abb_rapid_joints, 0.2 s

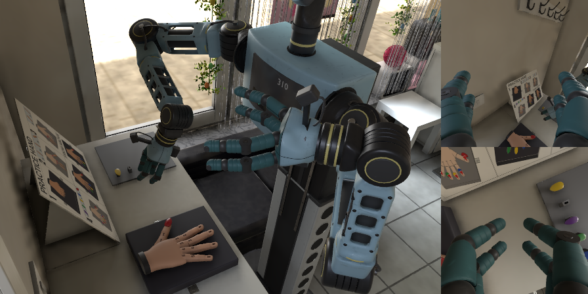R joints 81 52 -110 133 -136 84 25, 391 -186 999, 37 -17 -91, -42 -91 -1, 22, tips 19 -19 132, 19 19 131, -19 19 132, -19 -19 131. L joints 38 33 28 129 -86 91 -86, 411 230 1452, 61 -79 -10, -78 -62 11, 112, tips 19 66 131, 19 -66 131, -19 -66 131, -19 66 131. Torso joints 841. Base. Camera 695 618 1804, -44 -63 -63, -85 53 6
T_ROB_R: MoveAbsJ [81.3,52.3,-109.9,133.4,-136.0,83.6,24.7], vmax, fine, tool0;
T_ROB_R: g_MoveTo 22.4;
T_ROB_R: Set_thumb [18.6,-19.2,131.5];
T_ROB_R: Set_index [18.6,19.5,131.2];
T_ROB_R: Set_middle [-18.6,19.1,131.6];
T_ROB_R: Set_ring [-18.6,-19.2,131.2];
T_ROB_L: MoveAbsJ [38.4,33.4,28.0,129.3,-85.5,90.5,-86.1], vmax, fine, tool0;
T_ROB_L: g_MoveTo 111.7;
T_ROB_L: Set_thumb [18.6,66.1,131.0];
T_ROB_L: Set_index [18.6,-66.2,131.0];
T_ROB_L: Set_middle [-18.6,-66.2,131.0];
T_ROB_L: Set_ring [-18.6,66.2,131.0];
Set_torso [841.4];
Set_base [0.0,0.0,0.0];

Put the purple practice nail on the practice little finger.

T_ROB_R: MoveAbsJ [79.9,56.0,-108.1,132.1,-131.8,89.9,39.8], vmax, fine, tool0;
T_ROB_R: g_MoveTo 22.5;
T_ROB_R: Set_index [18.6,19.5,131.3];
T_ROB_R: Set_middle [-18.6,18.7,131.6];
T_ROB_R: Set_ring [-18.6,-19.3,131.2];
Set_base [0.1,-0.1,0.0];
